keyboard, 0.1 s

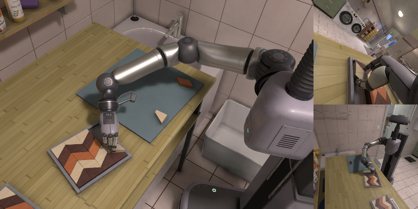R -75 789 510, 3 95 -30, 12 -30 -95, 17, tips 12 18 104, 12 58 106, 5 38 53, -8 36 47. Base. Camera 1618, 6 75 66, 100 -8 0

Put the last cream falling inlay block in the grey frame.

> d1 r4 w1 z5 thumb 0 -2 0 index 0 2 0
